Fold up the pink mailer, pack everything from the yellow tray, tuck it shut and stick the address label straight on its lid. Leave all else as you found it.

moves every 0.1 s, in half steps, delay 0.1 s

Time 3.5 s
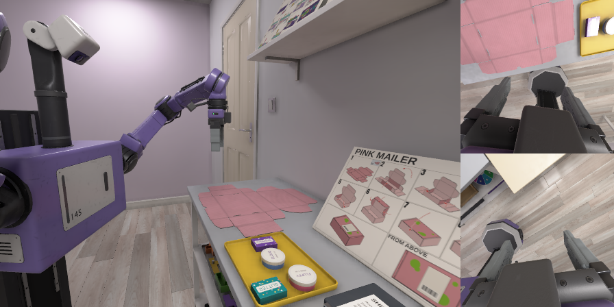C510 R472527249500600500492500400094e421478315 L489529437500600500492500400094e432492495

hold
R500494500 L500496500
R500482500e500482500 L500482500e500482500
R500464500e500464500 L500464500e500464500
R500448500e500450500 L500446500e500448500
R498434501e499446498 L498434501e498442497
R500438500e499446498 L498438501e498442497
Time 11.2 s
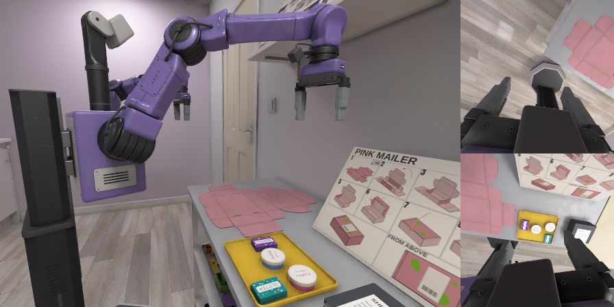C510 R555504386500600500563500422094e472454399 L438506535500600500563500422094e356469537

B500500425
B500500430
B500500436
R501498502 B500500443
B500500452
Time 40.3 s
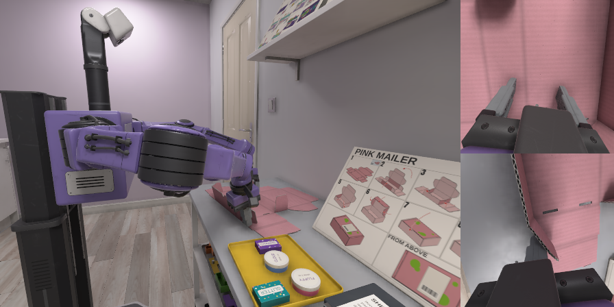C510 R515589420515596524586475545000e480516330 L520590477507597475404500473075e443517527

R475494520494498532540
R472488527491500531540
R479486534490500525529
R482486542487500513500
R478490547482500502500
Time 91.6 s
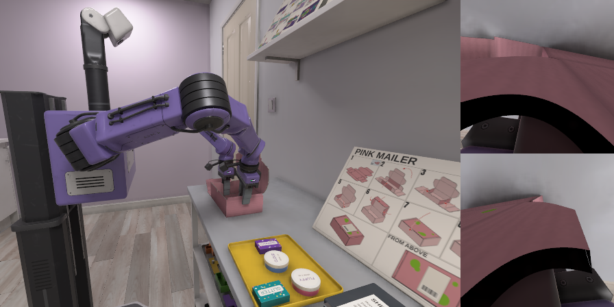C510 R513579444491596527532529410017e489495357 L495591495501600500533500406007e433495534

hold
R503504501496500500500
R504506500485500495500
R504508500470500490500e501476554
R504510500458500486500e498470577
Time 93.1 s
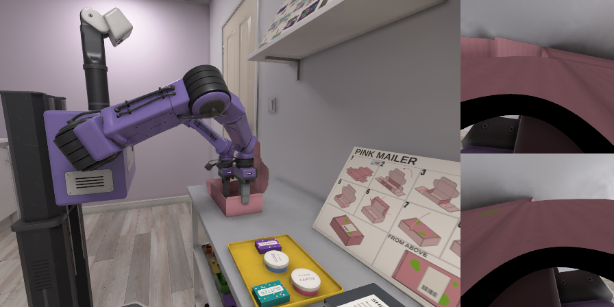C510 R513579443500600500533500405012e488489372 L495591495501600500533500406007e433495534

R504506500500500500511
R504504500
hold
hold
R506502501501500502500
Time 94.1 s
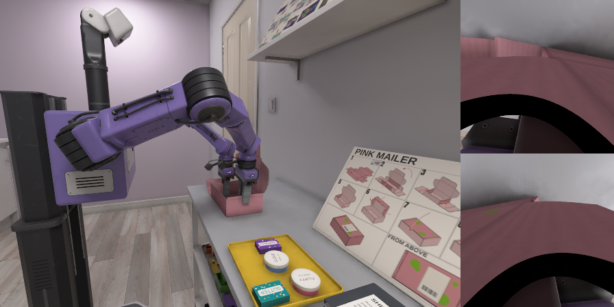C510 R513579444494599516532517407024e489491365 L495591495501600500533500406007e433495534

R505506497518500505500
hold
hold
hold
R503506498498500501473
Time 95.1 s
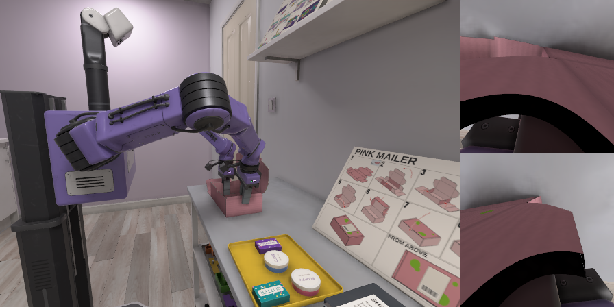C510 R513579443491596527532528409014e489495357 L495591495501600500533500406007e433495534

R504508500470500490500
R504510500461500487500
R504512500458500486500
R504510500469500489500
hold
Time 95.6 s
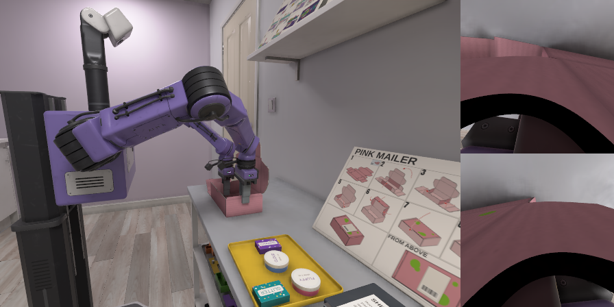C510 R513579443498600508532508406011e488490367 L495591495501600500533500406007e433495534

hold
hold
hold
R503514501
R503518501
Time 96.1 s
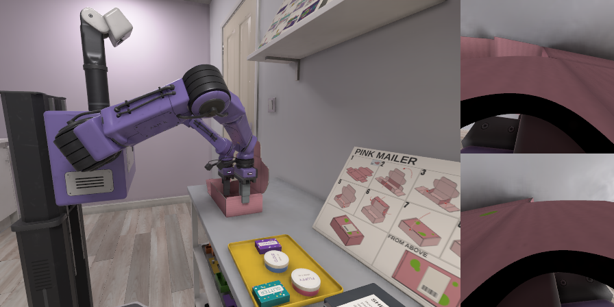C510 R513579443500600500533500405010e488488372 L495591495501600500533500406007e433495534

R503524501
R503528501
hold
hold
hold
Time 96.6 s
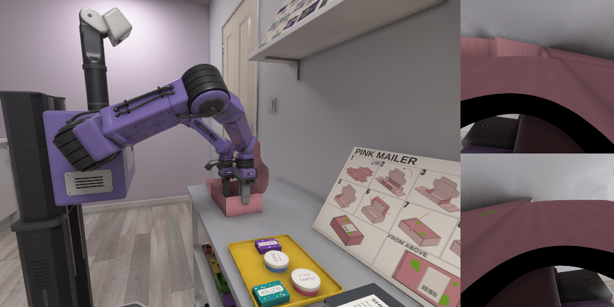C510 R513580443501600501533500405009e488488372 L495591495501600500533500406007e434496534

R503528501
hold
hold
hold
hold
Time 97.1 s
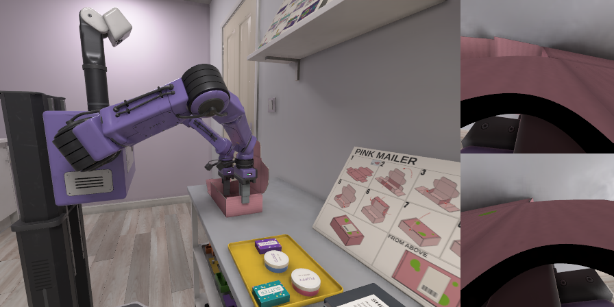C510 R513580443501600501533500405009e488488372 L495591495501600500533500406007e434496534

hold
hold
hold
hold
hold
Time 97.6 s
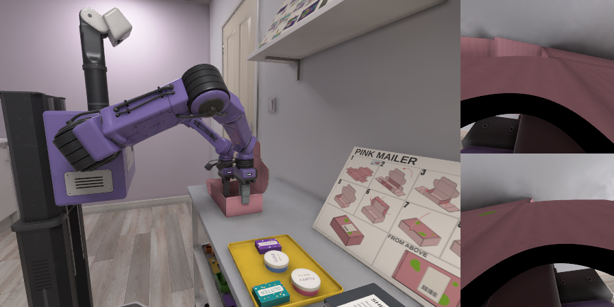C510 R513580443501600501533500405008e488488372 L495591495501600500533500406007e434496534

hold
hold
R504530502
R504532502
R504534502499500503500
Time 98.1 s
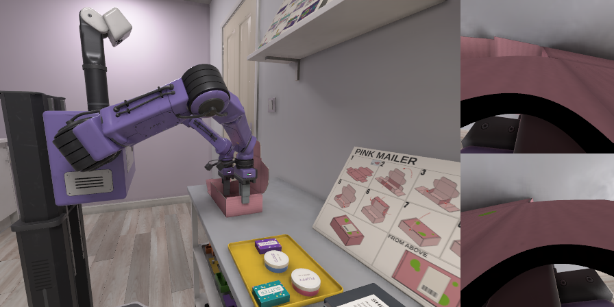C510 R513580443501600500533500405009e488488372 L495591495501600500533500406007e434496534

R502534503499500503504
R501534502
hold
R501534502
R503534501
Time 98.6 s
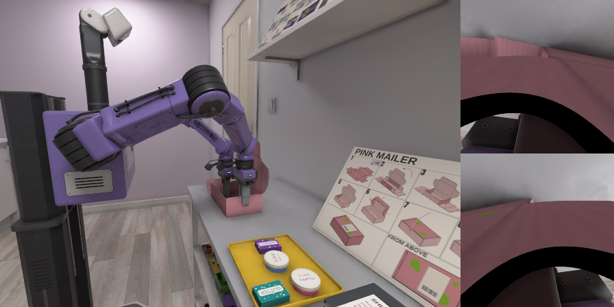C510 R513581443501600500533500405010e488489373 L495591495501600500533500406007e434496534

hold
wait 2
R503516501e505512497 L500510500
R503502501499500503490 L500500500
R501500502 L500498500
L500498500500500500521
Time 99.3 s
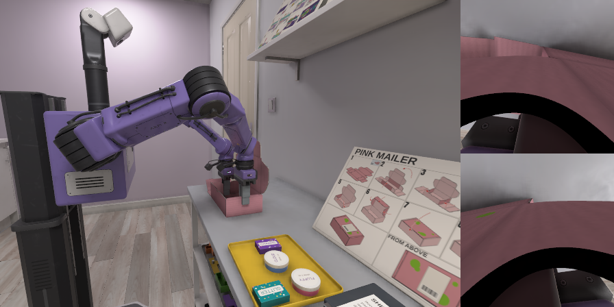C510 R513581443501600500533500406010e488489372 L495591495501600500533500406007e433495534

R499498503 L500498500
hold
R500500500
L500500500
R500508500 L499490503
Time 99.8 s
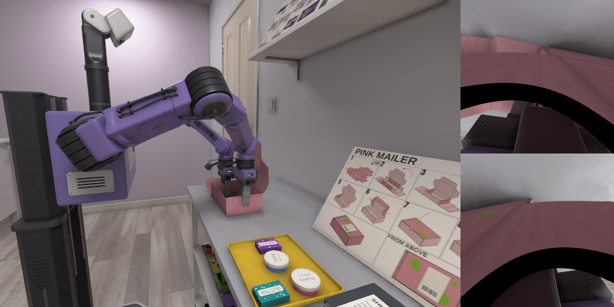C510 R514580443500600500533500405009e488489372 L495591495501600500533500406028e433495534

R500514500 L499476506
R500514500 L497452507e484480508
L498430508e476472510
L490412514498500501500e461464520
L478406525496500500500e445464530
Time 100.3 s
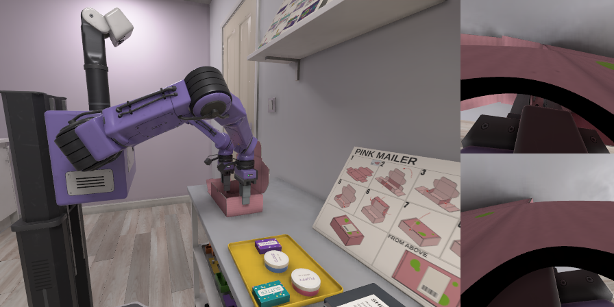C510 R514581443501600500533500405009e488489372 L495584496501600500533500406028e430492535

L462432552493500500500
L449466581490500499495
L448498606490500499500
L455516616489500497485e409538566
L465528621492500498500e420548557
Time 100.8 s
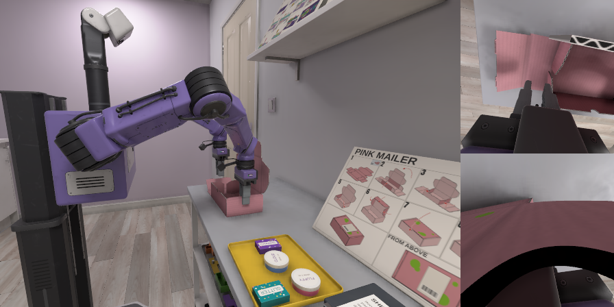C510 R514581443500600500533500406009e488489372 L488571506502600496533495406022e415488545

L475538617492500498489e433552547
L487564596492500498500
L497582566492500498500
L503570536
hold
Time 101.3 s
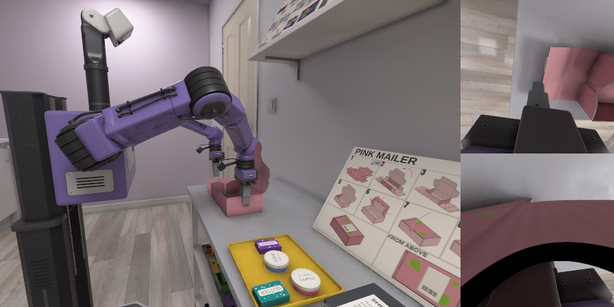C510 R514581443501600500533500406009e488489372 L482581530504599488532487406000e403498555

L503514505
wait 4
L502500499
hold
hold
hold
L510500482485500495500
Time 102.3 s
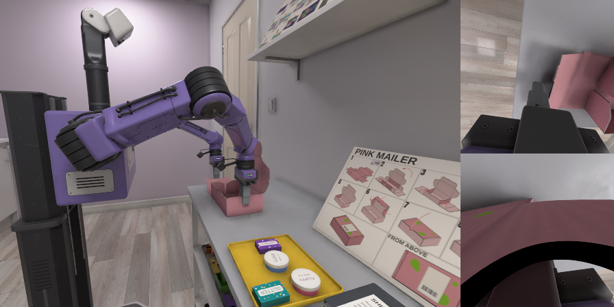C510 R514581443500600500533500406009e488489372 L482585532505599487533486406000e404500555

L517496463470500490500
L521492454458500486500
L521484454457500484500
L519468455464500487500
L518452453475500490500e489508505
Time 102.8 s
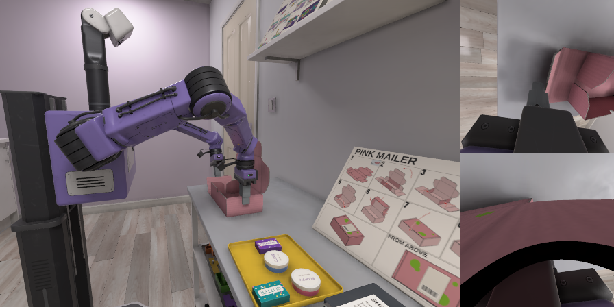C510 R514581443500600500533500406009e488489372 L485583524512593466531464412000e401503557

L520444452491500496500e503492498
L519450451503500501500
L519458451512500504500
L517466456515500505500
L513478468
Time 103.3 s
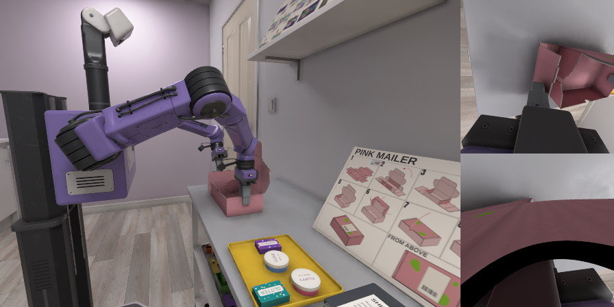C510 R514581443500600500533500406009e488489372 L489573514513592463530461413000e402501556

hold
L504498495501500502500
L503502501
hold
hold
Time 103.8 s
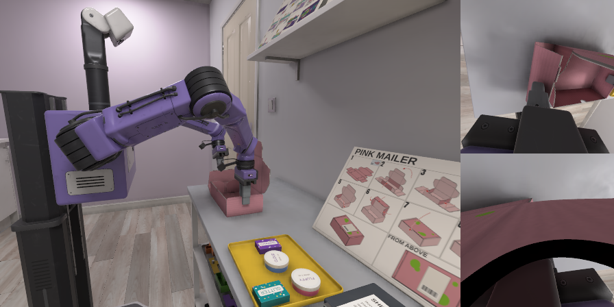C510 R514581443500600500533500406009e488489372 L490571511512593466531464412000e406498554

L509492480509500504500
L514482463516500507500
L514482463516500507500
L510490478509500504500
hold
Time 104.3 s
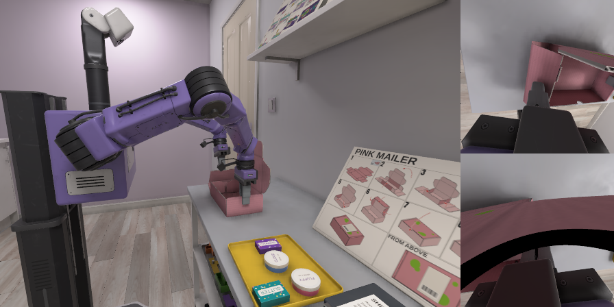C510 R514581443500600500533500406009e488489372 L491569507510596473531471410000e410494551

hold
hold
hold
L504500495
L512496474509500504500
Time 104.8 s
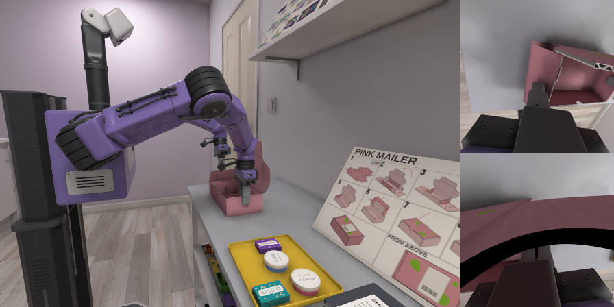C510 R514581443500600500533500406009e488489372 L491568506509596474532473409000e411493550

L519490448519500507500
L526492429524500508500e571460436
L528498424527500509500e576466429
L526512432527500509500
L523520446527500509500
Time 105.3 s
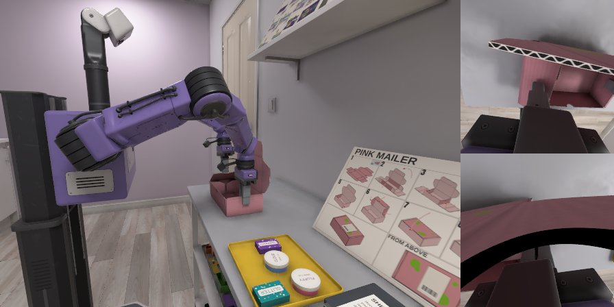C510 R514581443500600500533500406009e488489372 L495567496505599486533485407000e421487541

L512526474521500508500
L500526504513500506527
L492522529
L488520538500500500540
L493526526485500495529
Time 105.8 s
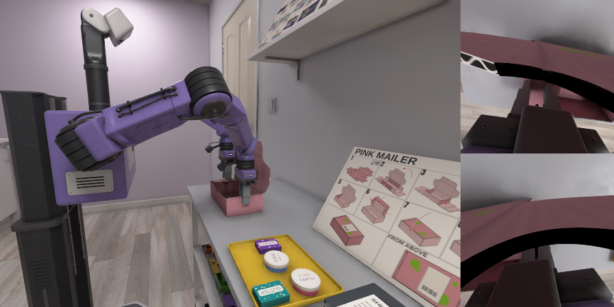C510 R514581443500600500533500406009e488489372 L496571492500600500533500406027e430484532

L497532511473500491500
L504532495470500490500e478544547
L508524486476500492487e487538532
L505520492478500490500
L500518504476500492482
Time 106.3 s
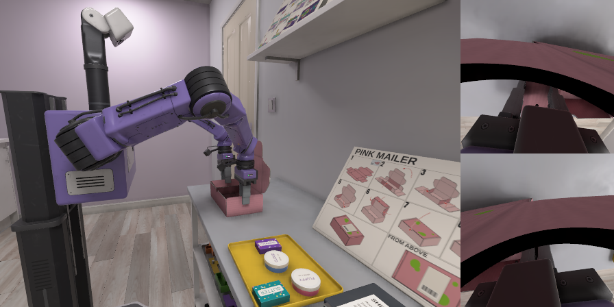C510 R514581443501600500533500406009e488489372 L496576493506599484532483407044e425490540

L497516514479500492500
R498514501 L497516514486502497490
L498514508494502499473
L500512504
hold
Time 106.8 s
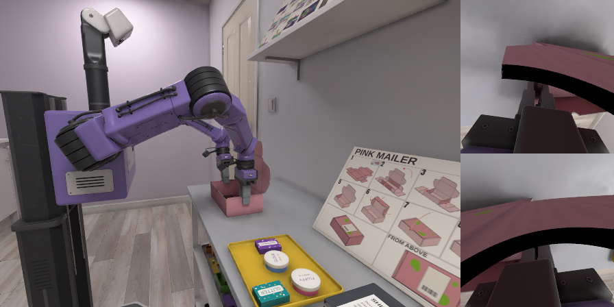C510 R514581443501600499533499406009e488489372 L495578496510596473531472409013e420495546

L502510499501500502500
L502512499516500507500
L501514502529500512500
L501518502543500516500e554466443
L500518504544500517500e555468437
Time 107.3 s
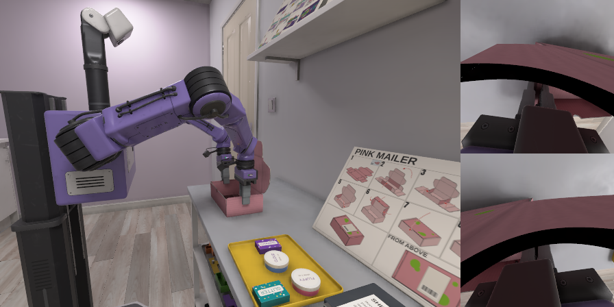C510 R514581443501600499533499406009e488489373 L495578496508598480532478408013e423493543

L500518504534500512500
hold
hold
hold
hold
